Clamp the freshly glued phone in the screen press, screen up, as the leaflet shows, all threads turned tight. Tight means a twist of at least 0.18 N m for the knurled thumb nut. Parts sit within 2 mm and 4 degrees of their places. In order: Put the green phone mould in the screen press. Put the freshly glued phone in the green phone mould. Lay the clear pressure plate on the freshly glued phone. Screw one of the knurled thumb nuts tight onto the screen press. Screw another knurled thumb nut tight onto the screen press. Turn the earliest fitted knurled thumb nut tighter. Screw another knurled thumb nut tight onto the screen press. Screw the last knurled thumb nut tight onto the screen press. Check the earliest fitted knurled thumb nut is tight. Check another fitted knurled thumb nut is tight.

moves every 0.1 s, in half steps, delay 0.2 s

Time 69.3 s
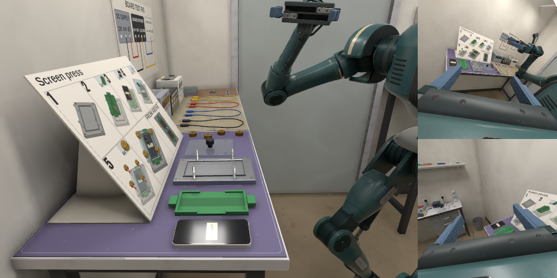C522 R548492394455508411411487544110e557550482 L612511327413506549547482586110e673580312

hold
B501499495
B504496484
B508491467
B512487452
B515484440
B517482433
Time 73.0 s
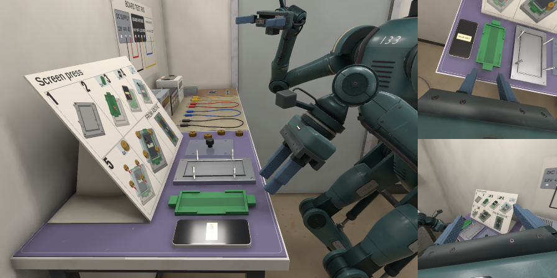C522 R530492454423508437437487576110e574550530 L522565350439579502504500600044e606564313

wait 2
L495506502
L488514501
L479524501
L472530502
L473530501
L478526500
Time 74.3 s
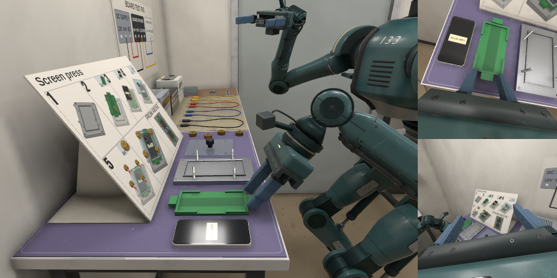C522 R530492454423508437437487576110e574550530 L515573351439579502504500600044e605567315

hold
hold
L498500499500502500472
hold
L500500500500500500500
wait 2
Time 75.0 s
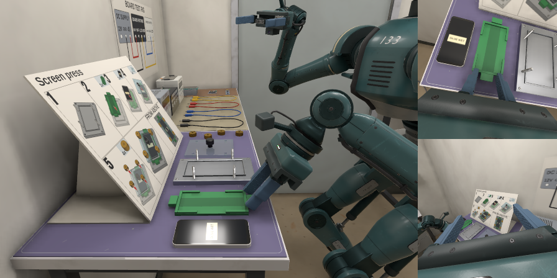C522 R530492454423508437437487576110e574550530 L515574351439579503505500600028e605567315

hold
hold
L500502500
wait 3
L500500500
L501492503
L501476507
L500452518
L501428531
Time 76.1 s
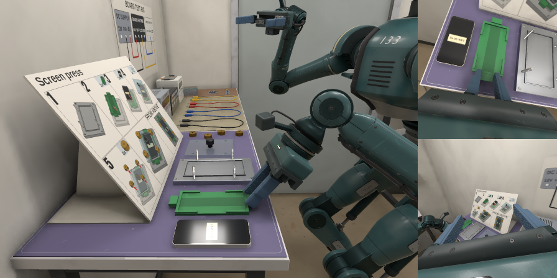C522 R530492454423508437437487576110e574550530 L515573351439579503504500600027e603566315

L501410545e429458504
L501402554e423430494
L503416559e428426497
L503448568e440442509
L502490574502498501500e456462513
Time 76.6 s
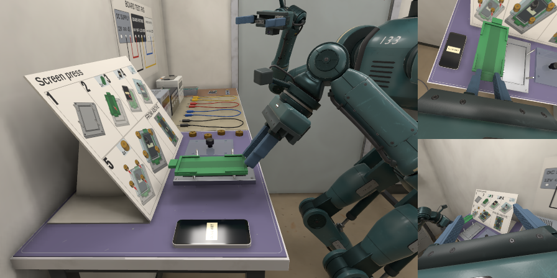C522 R530492454423508437437487576110e574550530 L515552362439579502504501600027e586553316

L503532577e471474510
L504558566e488492507
L501568545e501514507
L501566525500502500500
L500558509
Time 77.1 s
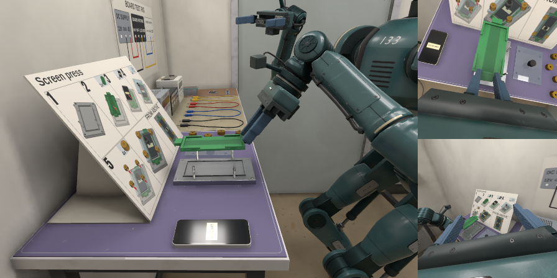C522 R530492454423508437437487576110e574550530 L516556380439579502503500600027e579549319

L502540501
L501524498
L500510500
hold
L500500500
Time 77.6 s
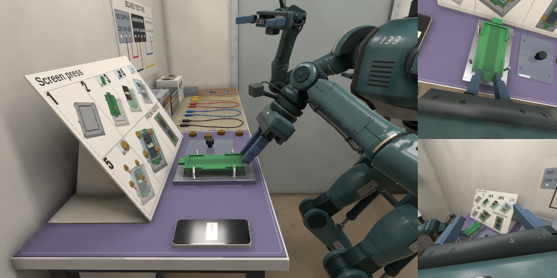C522 R530492454423508437437487576110e574550530 L517568382439579502504500600027e582553318

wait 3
L500504500499500502500
L501510503500502504500
L501512503
L500510500
L500508500
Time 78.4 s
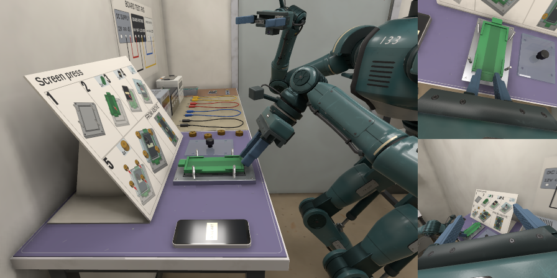C522 R530492454423508437437487576110e574550530 L517569382438578503505500600027e583554318

L500508500
hold
L500504500
hold
hold
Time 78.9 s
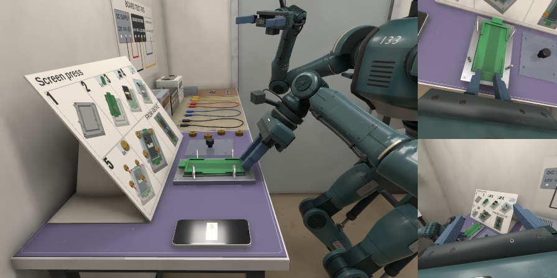C522 R530492454423508437437487576110e574550530 L517571382437578503505500600027e584554318

hold
L500500500500500500500
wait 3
L500500500500500500540
L500500500500500500540
L500500500500500500540
L500500500500500500539
hold
hold
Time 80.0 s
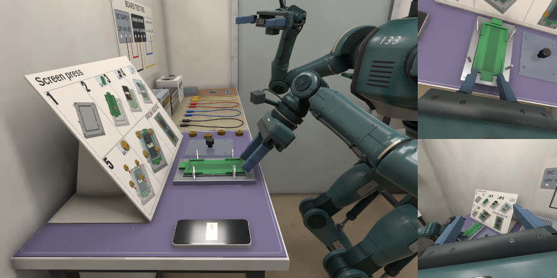C522 R530492454423508437437487576110e574550530 L517571382437578503505500600053e584554318

hold
hold
hold
L500496500
L501488498
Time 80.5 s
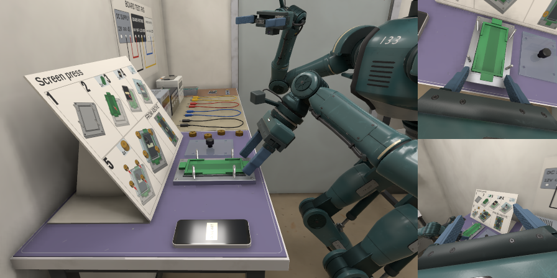C522 R530492454423508437437487576110e574550530 L517571382437578503505500600078e584554318

L499474493
L496466480
L490468455
L486476427499500502500
L483486406501500503500
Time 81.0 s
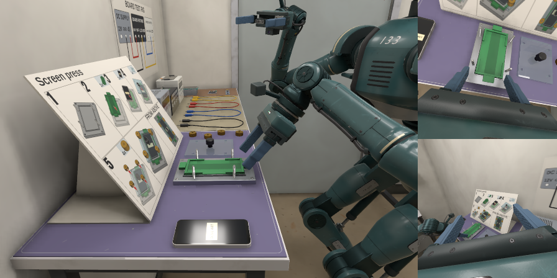C522 R530492454423508437437487576110e574550530 L516564377437578503505500600078e585550315

L481490391500500504500
L478492383500500504500
L477492385500500504500
L478492388500500504500
L477498398500500504500
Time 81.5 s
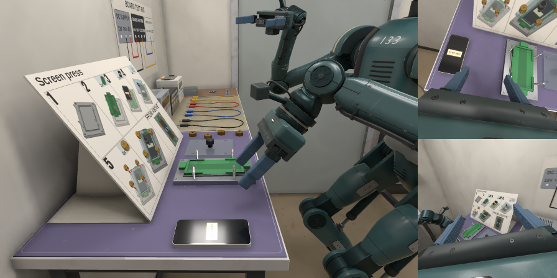C522 R530492454423508437437487576110e574550530 L510562346435576503505500600078e602539301

L474506419
L476514449
L481516475
L488514492
L494508499499498502500
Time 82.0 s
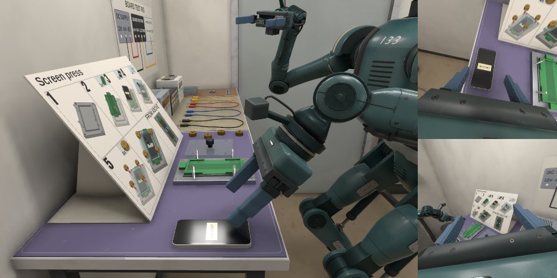C522 R530492454423508437437487576110e574550530 L504564331434575503505500600078e608534298

L497504501
hold
hold
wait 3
L495508497
L488516497
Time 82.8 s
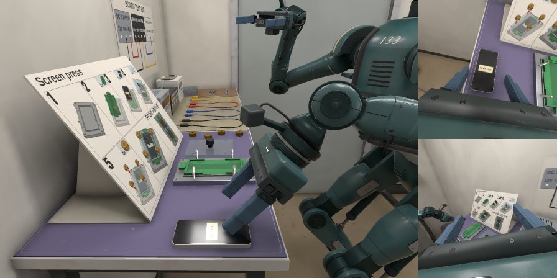C522 R530492454423508437437487576110e574550530 L503565331433574503504501600078e608535299

L481528498
L474534499
L471534500
L473530501
L482522500
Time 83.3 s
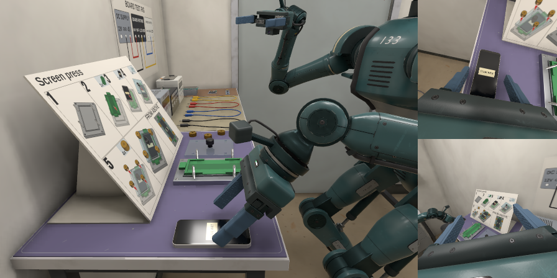C522 R530492454423508437437487576110e574550530 L498572331433574503504501600078e604540301

L489512499
hold
hold
L500500500
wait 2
L500500500500500500473
hold
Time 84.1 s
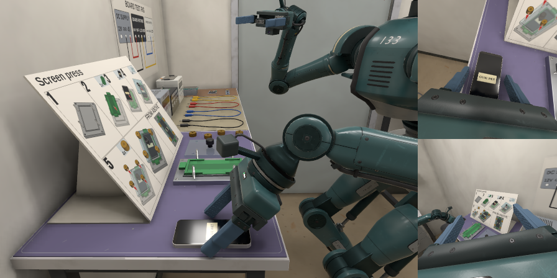C522 R530492454423508437437487576110e574550530 L495575331433574503504501600078e602543303

hold
hold
hold
hold
hold
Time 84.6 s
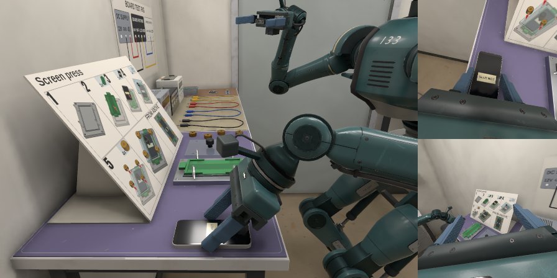C522 R530492454423508437437487576110e574550530 L495575331433574503504501600058e602543303

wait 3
L502498501
hold
L505490503
L512480508
L514470527
L512464554
L506462585
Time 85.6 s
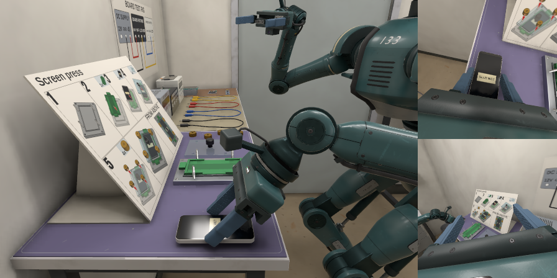C522 R530492454423508437437487576110e574550530 L497571333433574502504501600058e602541302

L500462606
L497464618
L497466623501500498500
L496466620
L496468615
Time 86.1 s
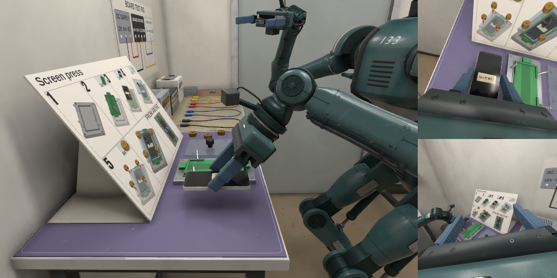C522 R530492454423508437437487576110e574550530 L498561360433575502504501600058e587548312

L497484596
L498510570
L499534539
L499548515
L501544503
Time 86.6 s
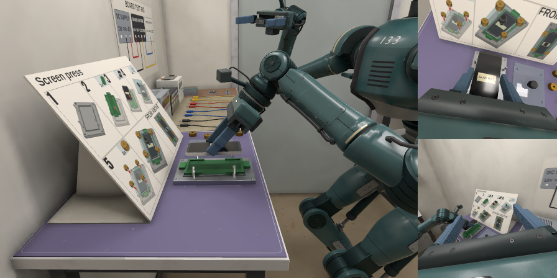C522 R530492454423508437437487576110e574550530 L497560382433575502504501600058e574552326

L501528498
hold
L500502500
hold
hold
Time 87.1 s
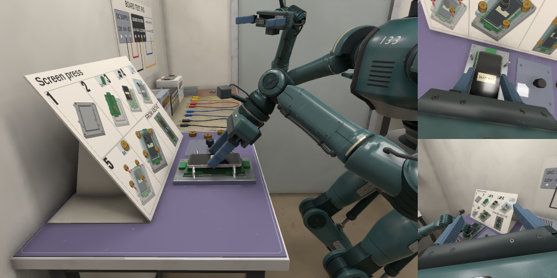C522 R530492454423508437437487576110e574550530 L497567383433575503504500600058e576554325

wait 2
L500502500499500502500
L500506500
L500510500
L500510500
L500508500
L500508500
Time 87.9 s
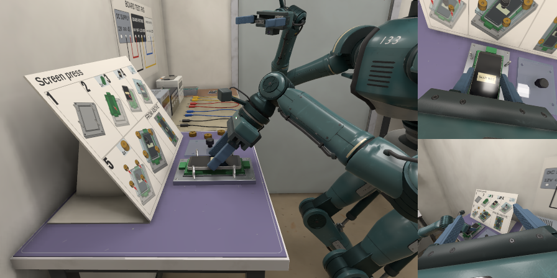C522 R530492454423508437437487576110e574550530 L497569383433574503504501600058e577555325

hold
hold
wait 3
L500500500500500500510
hold
hold
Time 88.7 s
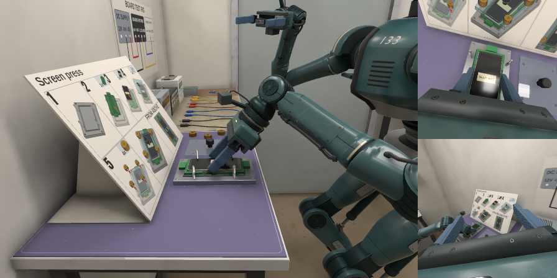C522 R530492454423508437437487576110e574550530 L497570383433574503504501600058e577555325

hold
L500498500
L500492500
L501480503500502500500
L502468510500504500500
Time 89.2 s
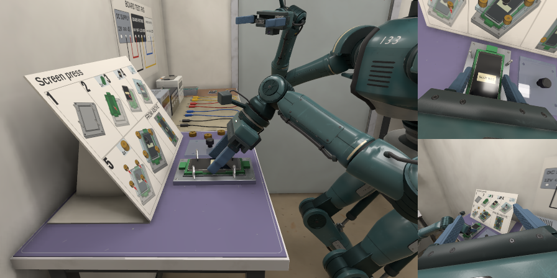C522 R530492454423508437437487576110e574550530 L497569383433574502504501600068e577555325

L504466529501510503500
L508470559501518503500
L512478587500526504500
L516486607502532505500
L517496608502534505500
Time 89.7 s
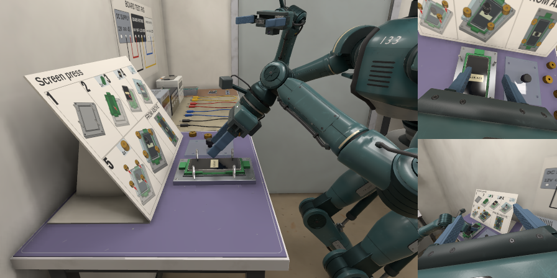C522 R530492454423508437437487576110e574550530 L499562394432573511517501599068e572554330

L515504594502530505500
L510510567503520504500
L506512534502510501500
L501510512
L500506504
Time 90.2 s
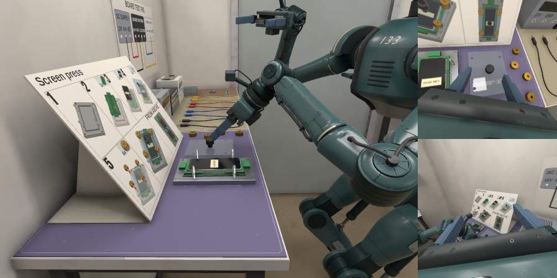C522 R530492454423508437437487576110e574550530 L503562415434570527538500593068e568556338

hold
L500502500
hold
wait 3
L495506502499502502476
L489512504
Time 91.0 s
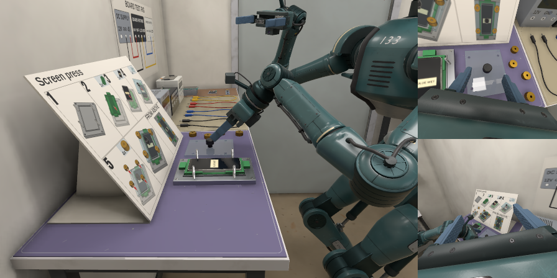C522 R530492454423508437437487576110e574550530 L503563416434570527538500592068e568556338

L481520507500500500500
L475526510
L473528510
L476524509
L484514506
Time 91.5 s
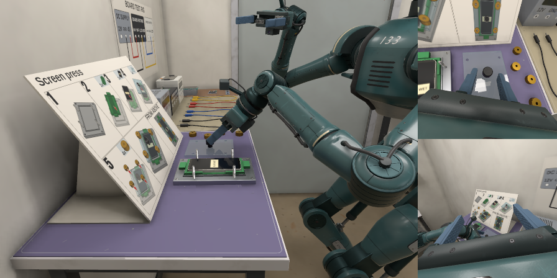C522 R530492454423508437437487576110e574550530 L497569417434570527538500592044e568558341

L492508503
hold
hold
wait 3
L500500500500500500468
hold
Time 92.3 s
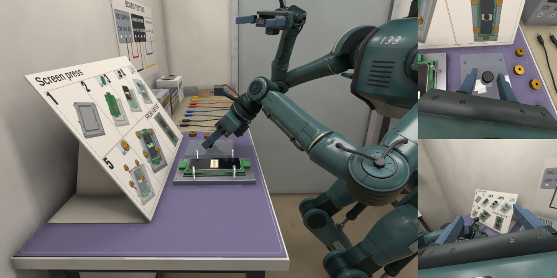C522 R530492454423508437437487576110e574550530 L495571418434570527538500592044e567559342

hold
hold
hold
hold
hold
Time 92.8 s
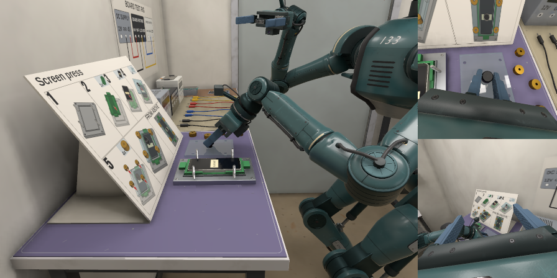C522 R530492454423508437437487576110e574550530 L495571418434570527538500592023e567559342

L499502502
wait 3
L500500500
L501492498
L500480496
L501456485
L503432466
L503412451
L504402440500498500500
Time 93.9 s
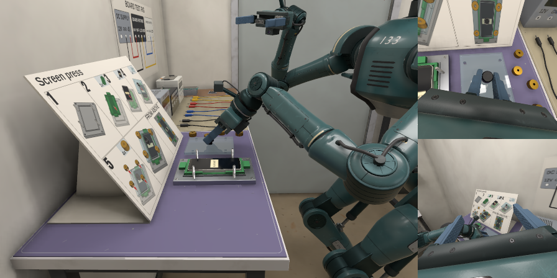C522 R530492454423508437437487576110e574550530 L495565416434570527539500592023e566555340

L504416431
L505448425
L505490418500498500500
L507530415
L506554426
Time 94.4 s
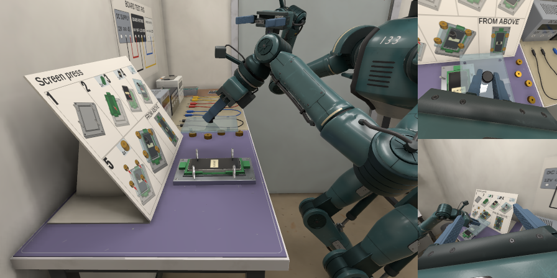C522 R530492454423508437437487576110e574550530 L496546398434570526538501593023e570547328

L502556444
L502542468
L502522486500498500500
L502508496
hold
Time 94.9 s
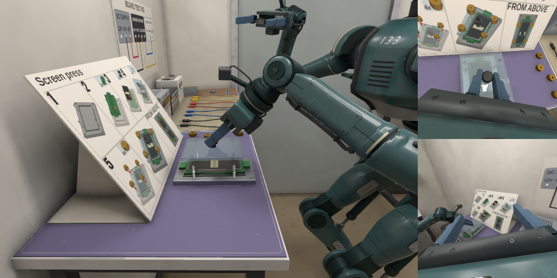C522 R530492454423508437437487576110e574550530 L497558384433570526537500593023e581550318

hold
L500500500
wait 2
L500502500
L501504498
L501506498
L500506500
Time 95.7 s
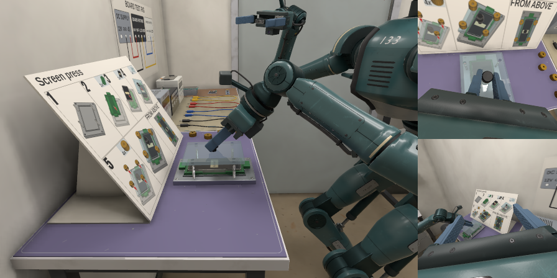C522 R530492454423508437437487576110e574550530 L497559383433570526536500593023e581551318

L500508500
L500510500
L500510500
L500512500
L502512501
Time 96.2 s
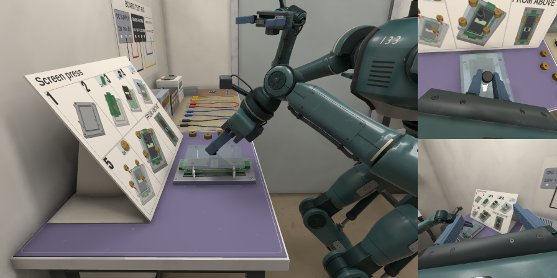C522 R530492454423508437437487576110e574550530 L497562383433570526536500593023e582551318

L500512500
L500510500
L500508500
L500506500
hold
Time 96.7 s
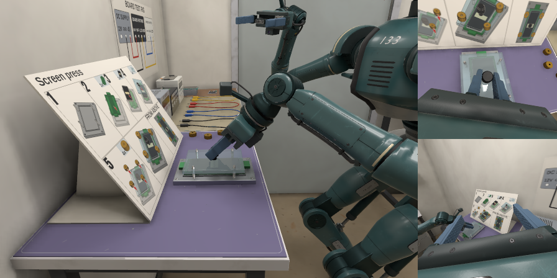C522 R530492454423508437437487576110e574550530 L497564383433570526536500593023e583553318

hold
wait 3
L500502500500500500515
hold
hold
hold
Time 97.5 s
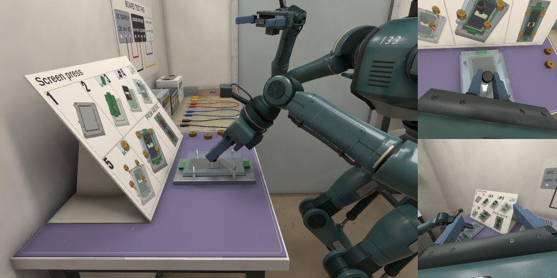C522 R530492454423508437437487576110e574550530 L497565383433570526536500593030e583553318

L503498499
L508492497
L516482494e504482486
L522470491e508482484
L530466497e507482486
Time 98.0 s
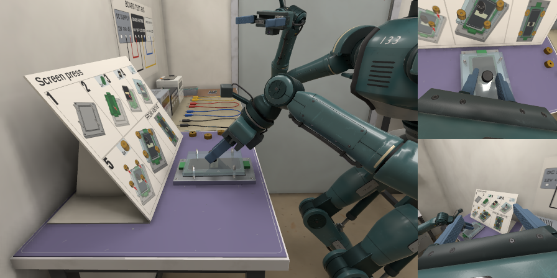C522 R530492454423508437437487576110e574550530 L499564383433570526536500593038e584551316

L535468510498502499500
L537478538498504499500
L541492572499508497500
L543504600500510496500
L544508614500510496500
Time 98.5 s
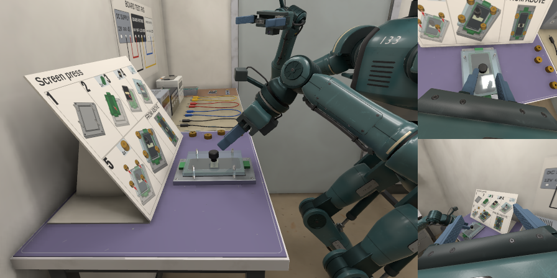C522 R530492454423508437437487576110e574550530 L507557387434570526538501592038e582550317

L545512619499512497500
L545512619497512496500
L545512619497512496500
L544512618499512497500
L535516608499510497500
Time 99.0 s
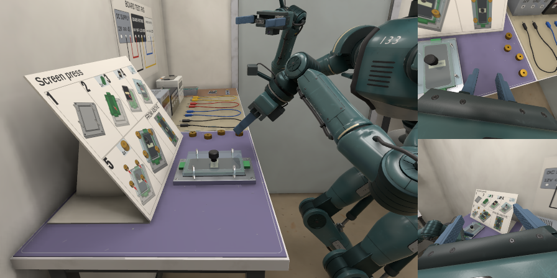C522 R530492454423508437437487576110e574550530 L521560420440573532548501588038e568555338

L522522588499508497500
L509524560
L500520533501502498500
L496514514
L496508505
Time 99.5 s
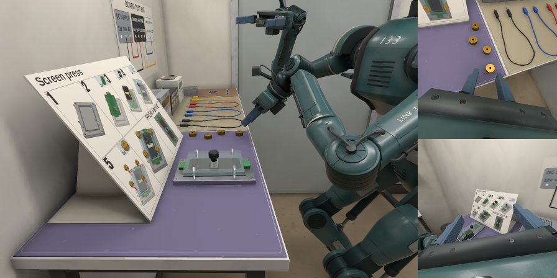C522 R530492454423508437437487576110e574550530 L526565441443574535553500585038e562558354

L497504501
hold
hold
hold
L500500500
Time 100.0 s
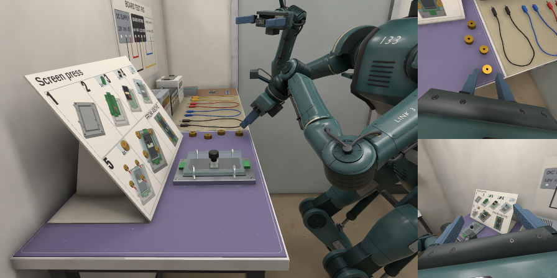C522 R530492454423508437437487576110e574550530 L526566441444574536553500585038e563559354

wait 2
L496506503500502500497
L490512506
L482522509500500500500
L480528515
L480528515
L481524511
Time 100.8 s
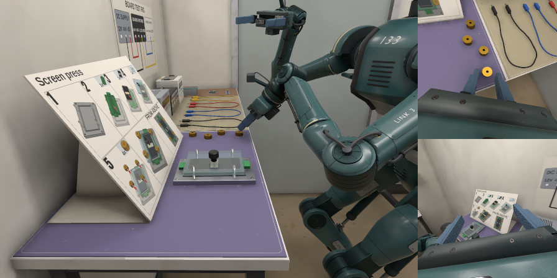C522 R530492454423508437437487576110e574550530 L522570443444575536554500584035e563560355

L488516507
L494508504
L497504501
hold
L500500500
